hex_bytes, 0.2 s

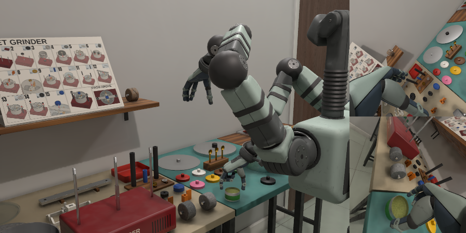R 194 525 1118, 0 100 0, -99 0 11, 43, tips 13 1 104, 12 77 105, 5 37 62, -8 34 55. L 80 204 1112, 0 100 0, 64 0 -77, 81, tips 13 10 103, 18 -89 104, 3 -89 105, -11 -90 102. Base. Camera 573, -1 23 97, 100 2 0

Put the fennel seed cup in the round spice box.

7FE7F589980080080077C800800800800800800800800800800800800800800800800800800000800800800800800800800800800800800800800800800
